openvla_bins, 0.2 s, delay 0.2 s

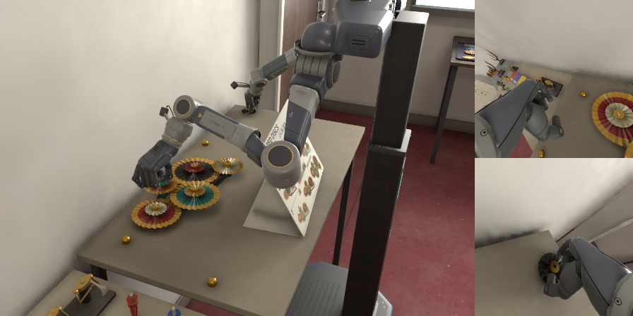R 55 -217 2226, -1 86 50, -16 -50 85, 19, tips 17 23 106, 17 70 107, 6 44 74, -10 40 66, -22 39 60. L -228 76 1320, 1 86 50, 83 -28 48, 19, tips 16 -23 107, 17 -71 108, 6 -43 74, -10 -40 66, -21 -39 59. Base. Camera 1735, 0 -86 -50

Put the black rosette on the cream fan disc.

128 128 128 128 128 128 32 128 128 128 128 126 128 128 128 128 128 128 128 128 128 128 128 128 128 128 128 128 51 128 128 128 128 128 128 128 128 128 128 128 128 128 128 128 128 128 128
